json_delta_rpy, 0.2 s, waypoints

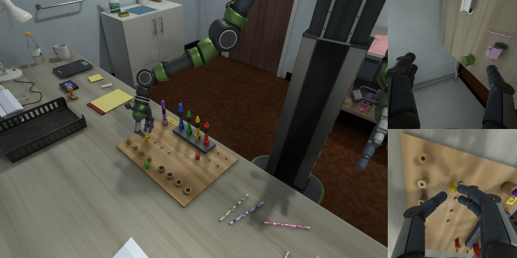R 529 -523 67, -1 0 -100, -98 -21 1, 18, tips 0 -18 145, 12 17 147, -12 17 146. L 546 222 406, 86 0 -51, -51 0 -86, 126, tips 0 75 145, 12 -74 147, -12 -74 147. Base. Camera 1047 142 775, -60 -46 -65, -60 80 -1

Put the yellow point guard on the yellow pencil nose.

{"right": {"position": {"x": 0.5, "y": 0.2, "z": -16.6}, "rotation": {"roll": 0.3, "pitch": -0.3, "yaw": 0.0}, "grip": 0.15, "thumb": {"thumb_x": 0.0, "thumb_y": -0.3, "thumb_z": 0.1}, "index": {"index_x": 0.0, "index_y": 0.3, "index_z": 0.5}, "middle": {"middle_x": 0.0, "middle_y": 0.1, "middle_z": -0.2}}, "left": {"position": {"x": -0.1, "y": 0.0, "z": 0.1}}, "base": {"forward": 0.2, "left": 0.0, "turn_left": 0.0}}
